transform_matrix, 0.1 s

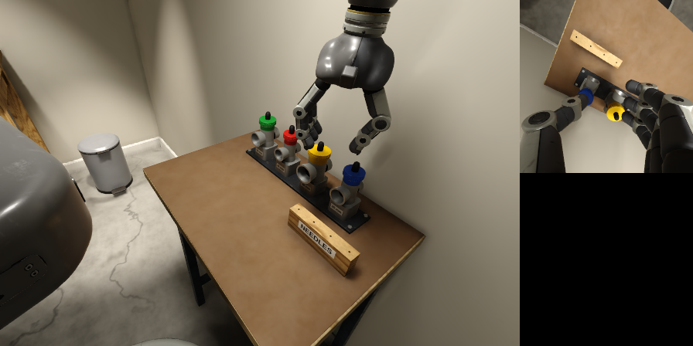R 551 -150 219, 0 3 -100, -19 98 3, 59, tips 0 -42 176, 30 40 178, 0 40 178, -30 40 178. Camera 118 -279 458, 65 45 -61, 58 -81 3
matrix: -0.982 -0.191 0.000 0.551 -0.191 0.981 0.030 -0.150 -0.006 0.029 -1.000 0.219; gripper: 0.059; thumb: 0.000 -0.042 0.176; index: 0.030 0.040 0.178; middle: 0.000 0.040 0.178; ring: -0.030 0.040 0.178

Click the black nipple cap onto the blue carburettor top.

matrix: -0.906 -0.422 -0.002 0.532 -0.422 0.906 0.010 -0.133 -0.003 0.010 -1.000 0.226; gripper: 0.061; thumb: 0.000 -0.043 0.177; index: 0.030 0.041 0.178; middle: 0.000 0.041 0.178
